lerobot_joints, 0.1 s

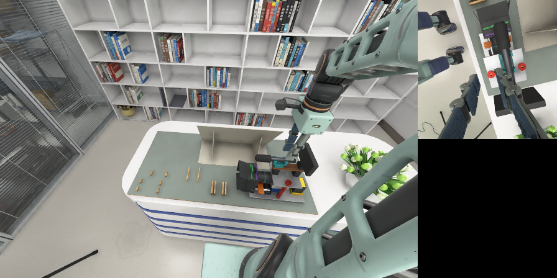R joints 38 0 23 118 0 62 -105, 378 -94 370, 0 0 -100, 100 0 0, 30. Torso joints 383. Base. Camera 0 144 786, 69 7 -72, 11 -99 0
{"j1.pos": 37.8, "j2.pos": -0.1, "j3.pos": 22.7, "j4.pos": 117.8, "j5.pos": 0.1, "j6.pos": 62.1, "j7.pos": -105.4, "grip.pos": 22, "t1.pos": 382.9, "forward.pos": 0.0, "left.pos": 0.0, "turn_left.pos": 0.0}

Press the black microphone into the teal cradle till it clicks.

{"done": true}
